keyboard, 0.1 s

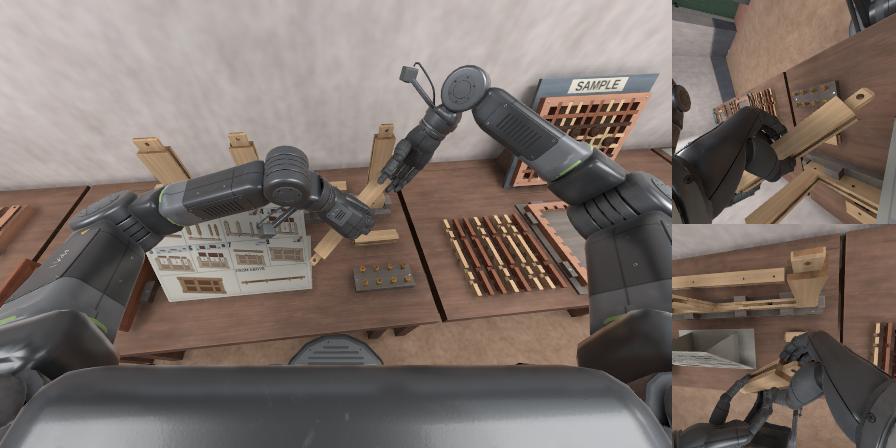R 105 368 381, -63 54 -56, 12 77 62, 48, tips 15 16 124, 22 78 125, 4 78 125, -12 79 121, -27 80 109. L 30 428 313, 19 74 64, -75 -32 59, 26, tips 14 -26 124, 21 -67 125, 4 -67 125, -13 -70 121, -27 -65 109. Base. Head 0 55. Camera 676, 0 82 57, 100 0 0

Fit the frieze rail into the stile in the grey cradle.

R> x1 thumb 0 2 0 index 0 -1 0 middle 0 -2 0 ring 0 -2 0 little 0 -1 0 L> x15
